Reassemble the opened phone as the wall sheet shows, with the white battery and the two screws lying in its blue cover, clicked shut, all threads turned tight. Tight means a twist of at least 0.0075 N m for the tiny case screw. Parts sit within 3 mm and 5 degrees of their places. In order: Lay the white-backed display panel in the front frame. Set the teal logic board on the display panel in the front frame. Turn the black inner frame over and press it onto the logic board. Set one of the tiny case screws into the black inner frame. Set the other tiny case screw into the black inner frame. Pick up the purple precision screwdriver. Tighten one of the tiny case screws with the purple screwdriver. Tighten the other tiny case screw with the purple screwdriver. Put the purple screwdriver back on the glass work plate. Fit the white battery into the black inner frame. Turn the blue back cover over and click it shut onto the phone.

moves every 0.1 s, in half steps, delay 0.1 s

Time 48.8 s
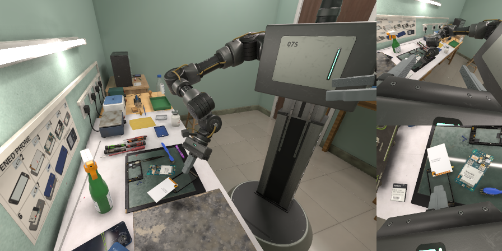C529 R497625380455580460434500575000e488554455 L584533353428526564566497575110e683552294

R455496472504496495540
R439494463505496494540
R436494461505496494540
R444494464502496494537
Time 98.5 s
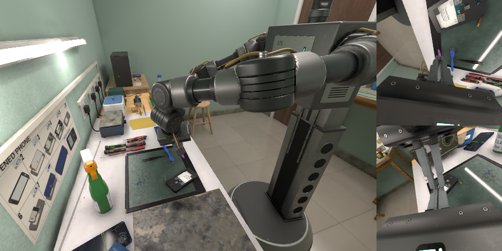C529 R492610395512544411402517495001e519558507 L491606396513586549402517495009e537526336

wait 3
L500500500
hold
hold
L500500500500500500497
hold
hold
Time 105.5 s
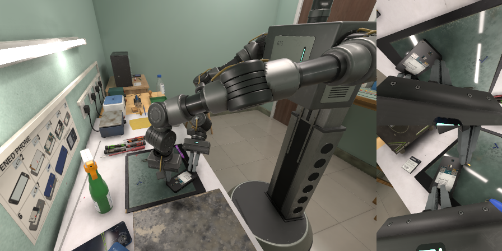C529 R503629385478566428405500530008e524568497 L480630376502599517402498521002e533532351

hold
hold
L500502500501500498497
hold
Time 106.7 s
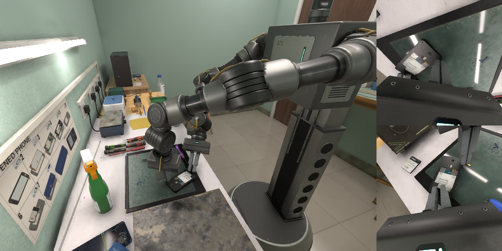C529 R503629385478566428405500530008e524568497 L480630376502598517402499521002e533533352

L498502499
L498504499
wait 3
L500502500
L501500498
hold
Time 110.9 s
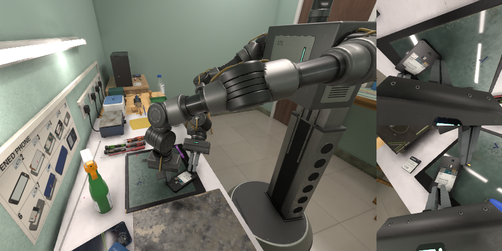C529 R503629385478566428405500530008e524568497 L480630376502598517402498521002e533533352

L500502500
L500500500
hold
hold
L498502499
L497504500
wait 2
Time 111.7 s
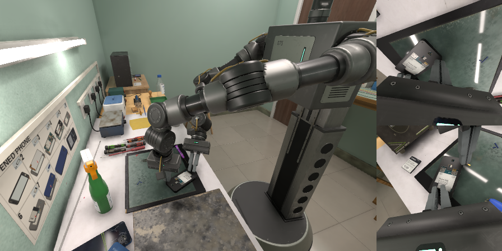C529 R503629385477566428405500530008e524568497 L480630376502598517402499521002e533533352

L500504500
hold
hold
L500498500
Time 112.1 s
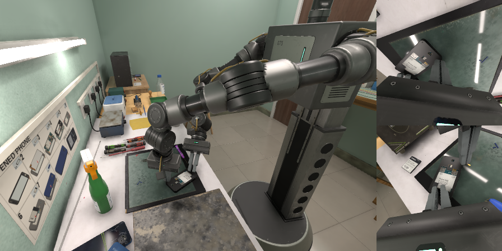C529 R503629385478566428405500530008e524568497 L480630376502598517402498521002e533533352

L499494502
L499492504
L501494508
L502496507
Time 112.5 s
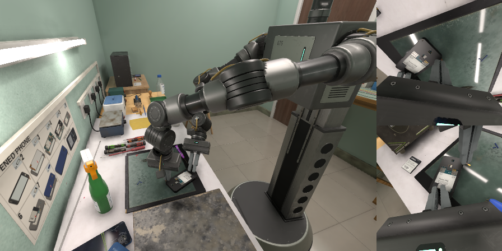C529 R503629385478566428405500530008e524568497 L480629377502598517402499521002e533532352

L502498504
hold
hold
hold
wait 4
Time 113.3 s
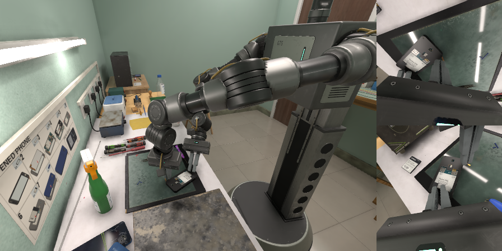C529 R503629385478566428405500530008e524568497 L480628378502598517402499521002e533531351

hold
L499500502
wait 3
L498502493503500503500
L496504489505498504500
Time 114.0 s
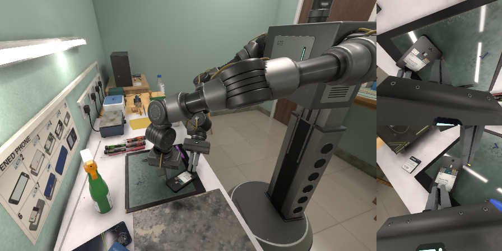C529 R503629385478566428405500530008e524568497 L480628378502598517402499521002e533531352

L498506490505498504500
hold
L498504499
hold
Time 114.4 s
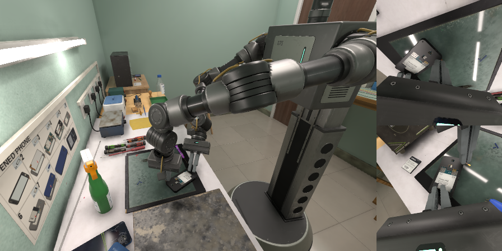C529 R503629385478566428405500530008e524568497 L480629376500598520402496521002e534532348

L499504502
hold
hold
hold
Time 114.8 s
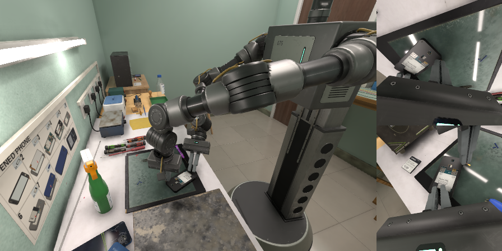C529 R503629385478566428405500530008e524568497 L480630377500598520402496521002e534532348

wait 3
L498502499
L498504499
hold
L500506500
hold
hold
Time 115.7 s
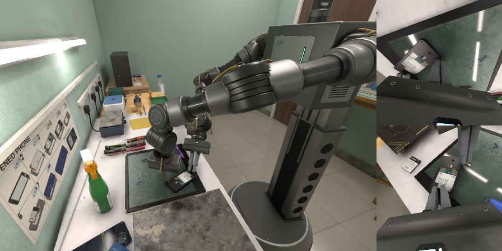C529 R503629385477566428405500530008e524568497 L480630376500598520402496521002e534533349

hold
L498502499
L498500499
hold
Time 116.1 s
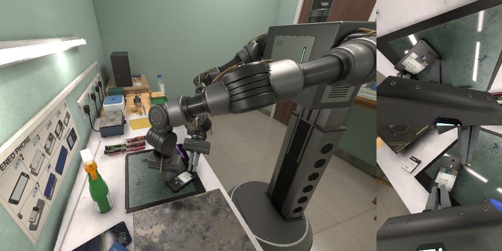C529 R503629385478566428405500530008e524568497 L480630376500598520402496521002e534533348

L500502500
L500504500
hold
L500506500
hold
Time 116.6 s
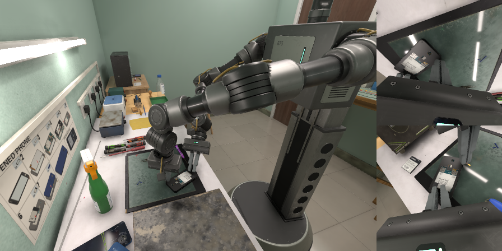C529 R503629385477566428405500530008e524568497 L479630376500598520402496520002e534533348

hold
L500502500
L501500498
hold
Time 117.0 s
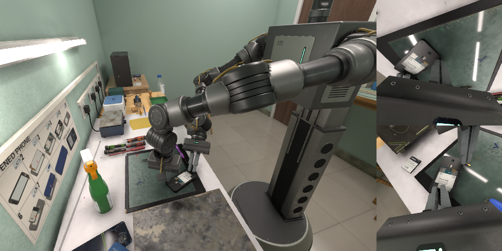C529 R503629385478566428405500530008e524568497 L480630376500598520402496521002e534533348

hold
L499502502
hold
hold
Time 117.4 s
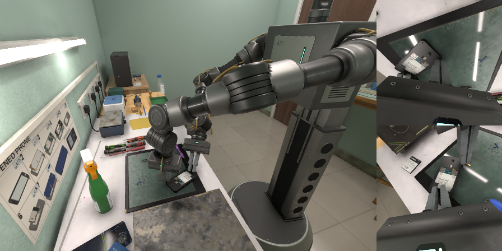C529 R503629385478566428405500530008e524568497 L480630376500598520402496520002e534533348

L498502499
hold
hold
hold
L500502500
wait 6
L500500500
hold
L500500500
hold
L500502500
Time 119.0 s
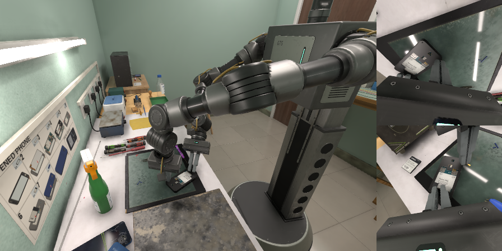C529 R503629385478566428405500530008e524568497 L480630376500598520402496521002e534533348

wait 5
L498500499
hold
hold
L500502500
hold
L500502500
hold
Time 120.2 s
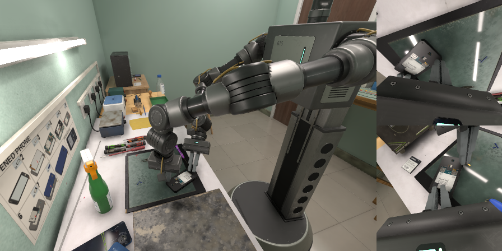C529 R503629385478566428405500530008e524568497 L480630376500598520402496521002e534533348

hold
hold
L500504500
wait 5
L500500500
hold
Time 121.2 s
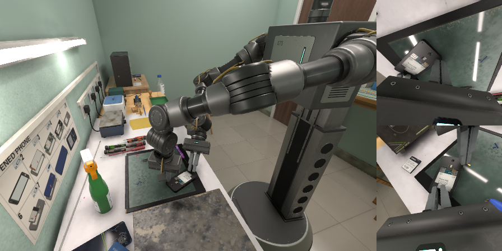C529 R503629385478566428405500530008e524568497 L480630376500598520402496521002e534533348

hold
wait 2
L499502502
hold
L500502500
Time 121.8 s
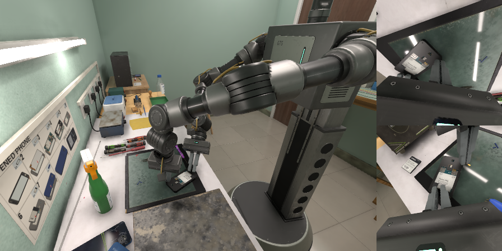C529 R503629385478566428405500530008e524568497 L480630376500598520402496521002e534533348

hold
hold
L500500500
L500498500
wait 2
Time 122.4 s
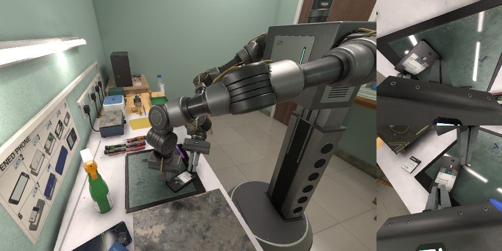C529 R503629385478566428405500530008e524568497 L480630376500598520402496521002e534533348

L498502499
L498504499
hold
hold
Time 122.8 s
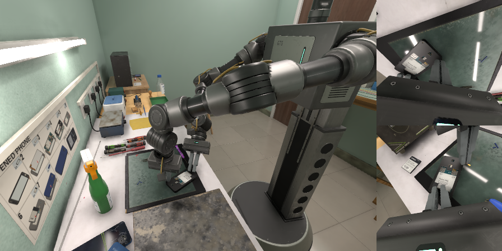C529 R503629385478566428405500530008e524568497 L480630376500598520402496521002e534533348

hold
L499502502
hold
L500502500
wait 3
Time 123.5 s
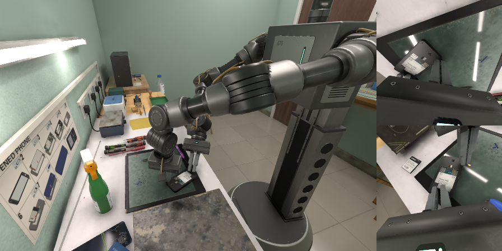C529 R503629385478566428405500530008e524568497 L480630376500598520402496521002e534533348

hold
hold
L500504500
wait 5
L500502500500500500490
L500502500500500500510
L500502500500500500507
hold
hold
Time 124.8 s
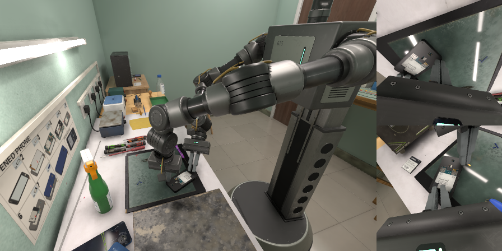C529 R503629385478566428405500530008e524568497 L480630376499598520402495521007e534533348

hold
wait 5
R495488503501504498505 L498490499
R485470505498512496500 L498474499
R462448510491526492500 L502450491499502502500
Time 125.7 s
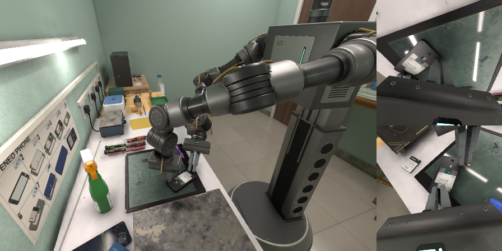C529 R503629386477567429405500531012e524568497 L480630376500598520402496521008e534533348

R446444517485540487500 L510430482495506503500e509436463
R435438520481550486500 L519412466490512505500
R429438524479554484497 L526400451485516508500
R425438525478556483500 L531396440484518510500
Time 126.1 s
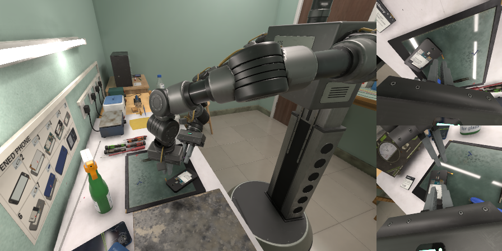C529 R493617389464562430416512554013e523567501 L482617373498599516403494525008e535521340

R430442526478554483500 L534398437482518511500
R433448535476554482500 L537400429480520511500
R438456541477552480500 L540408426477522512500
R439460545477552480500 L542416418475524513500e556422445
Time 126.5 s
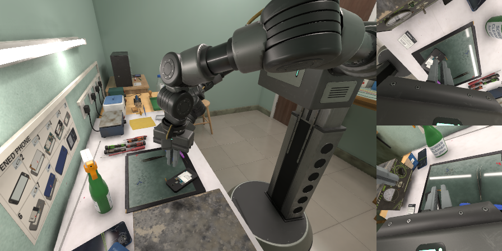C529 R478605395446557438446532578010e524568503 L488595359491600504408490539008e543503327

R441460547476552482500 L546428410474526515500e563430443
R442464548475552481500 L551446399470530516500
R445468548475552481500 L553468393467532519500
R450474552475552481500 L555496391467532519500
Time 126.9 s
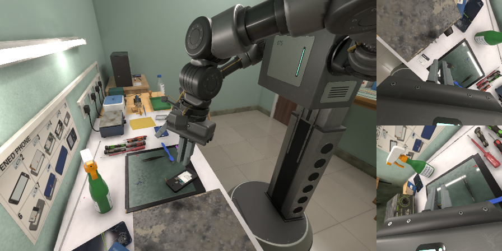C529 R466597405433556451482552584010e525570504 L498580341479597488419490557008e556489314

R457484553475552481500 L553522395469532518500e574534421
R459488557472552481500 L547542409471528515500e567558426
R460490558473550479500 L539552425475524513500e563572433
R462490559473550479500 L530552441481518510500e553568448
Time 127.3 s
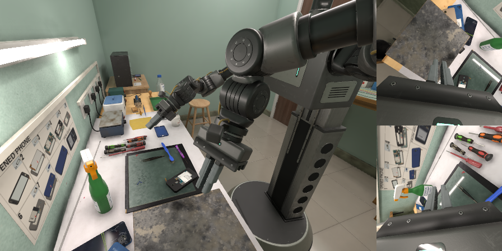C529 R456593416426559467521567571010e528574502 L509583319462589474435495576008e571494298

R465494559473550479500 L522544456487512509500e544560461
R470500562473550479500 L515532471491508508500e534546473
R475508563473552479500 L511520481493506505500e523532483
R479512561475552481500 L504508493e512514492
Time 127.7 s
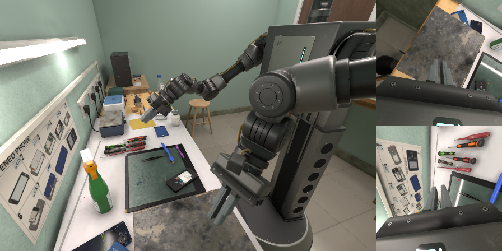C529 R449592428427565481553573544010e531578498 L514592309453583469443499582008e581506289

R482516561476550479500 Le505506497
R485518561474550478500 L500500500
R486518559474552478500
R491524556476552479500
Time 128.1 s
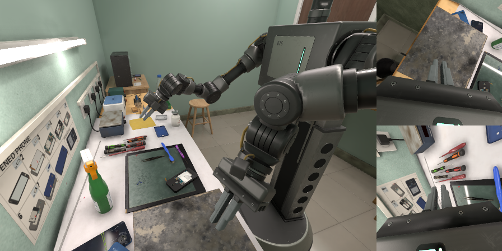C529 R445595441433574494574567506010e533581494 L514593308452582468445500583008e583508288

R494528556477552478500
R500534552478550476500
R502534552478550476500
R505538552478552476500
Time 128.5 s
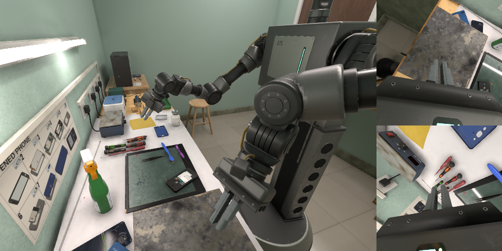C529 R443601453446584503579552467010e534581491 L514593308452582468444500583008e583508288

R506538551480552477500
R509540548481550476500
R513546546481552473500
R518550540484550470500
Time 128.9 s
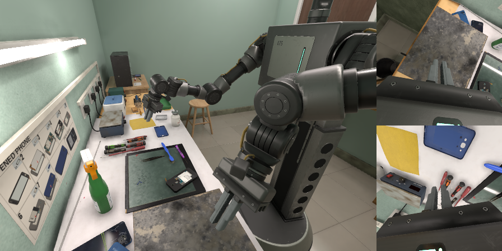C529 R445609463463593506567531433010e533580489 L514593308452582468444500583008e583508288

R521552537486550470500
R521550534487548473500
R521546531487544475500
R517546526490536478500
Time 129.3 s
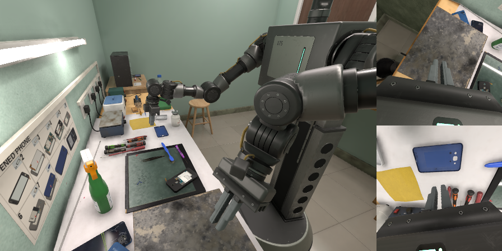C529 R449620471486599504542510410010e531577488 L514593308452582468444500583008e583508288

R511544518493526483500
R505536510497514492500
R502528504
R499516502
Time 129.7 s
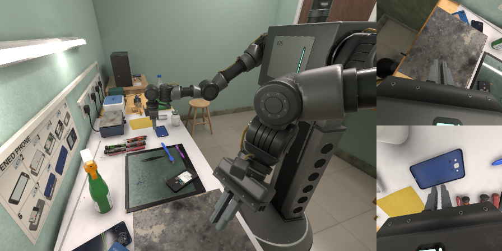C529 R451628475498600500525500403010e529574488 L514593308452582468444500583008e583508288

hold
hold
R500500500
hold
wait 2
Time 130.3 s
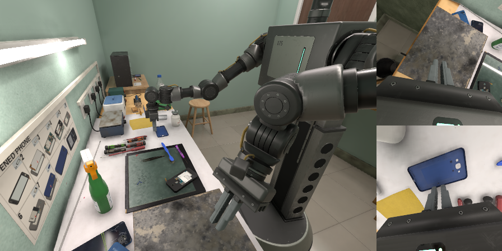C529 R451631475498600500524500403010e529574488 L514593308452582468444500583008e583508288

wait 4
R515504505500506500500
R526508507500512500500
R526510507500512500500
R513508503
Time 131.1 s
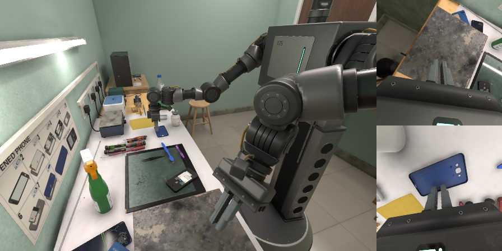C529 R454632476498600500519500402010e532578488 L514593308452582468444500583008e583508288

R504508501
R500510500
R500508500
hold
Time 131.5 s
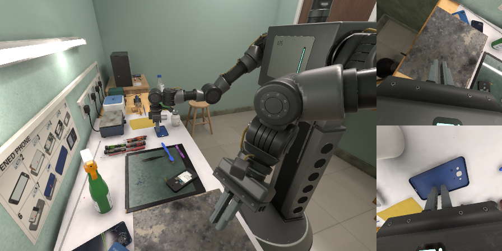C529 R455634476498600500518500402010e533580489 L514593308452582468444500583008e583508288

hold
hold
hold
hold
hold
R500502500
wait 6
R500502500500500500496
hold
hold
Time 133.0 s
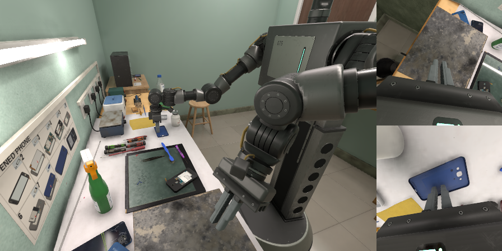C529 R455634476498600500518500402010e533580489 L514593308452582468444500583008e583508288

hold
hold
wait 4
R500500500500500500507
hold
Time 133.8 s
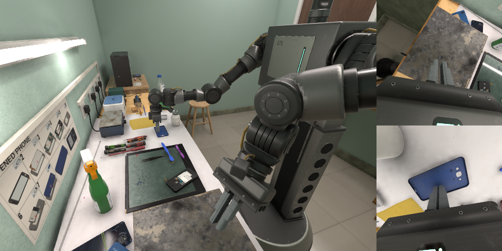C529 R455634476498600500518500402003e533580489 L514593308452582468444500583008e583508288

hold
hold
R502498501
R502494501
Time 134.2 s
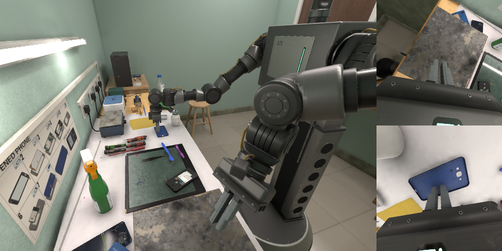C529 R455634476498600500518500402009e533580489 L514593308452582468444500583008e583508288

R500490500
hold
hold
hold
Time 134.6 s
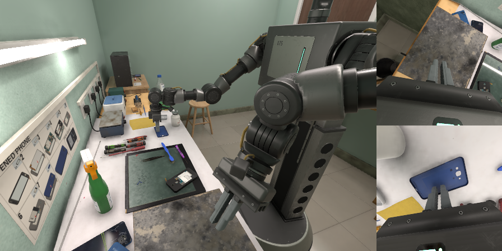C529 R455633476498600500518500402009e533580489 L514593308452582468444500583008e583508288

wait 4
R499490502500492500491
R499480502500482500500
R500476500499466502500
R501480498498450499500
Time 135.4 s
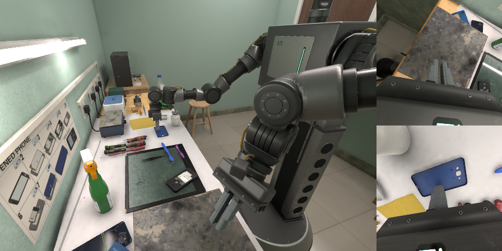C529 R455630476498600500526500404000e533580489 L514593308452582468444500583008e583508288

R502482501498442499500
R500482500500440500500
R500484500500438500500
R500486500500436500500
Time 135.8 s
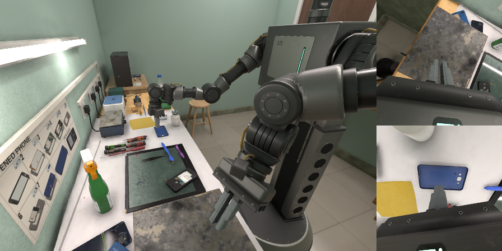C529 R455627476498600499563500423000e533579489 L514593308452582468444500583008e583508288

R500488500500438500500
R500488500500440500500
R500488500500438500500
R500492500500438500500
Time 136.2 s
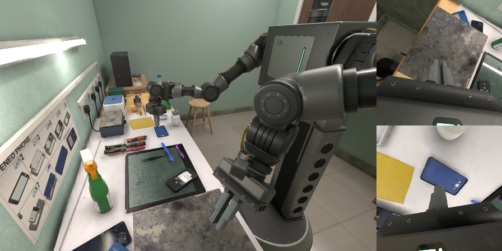C529 R455624476499600498588500453000e531578489 L514593308452582468444500583008e583508288

R500492500500438500500
R500492500500438500500
R500494500500438500500
R500496500500440500500
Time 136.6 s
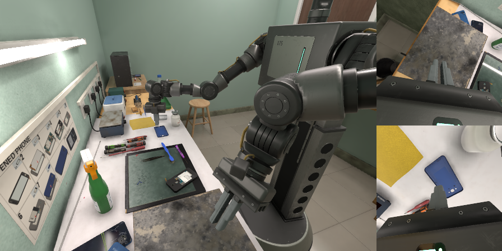C529 R455622476500600498600500503000e529575490 L514593308452582468444500583008e583508288

R500498500500438500500
R500498500498438499500
R502500501498438499500
R502500501500438500500
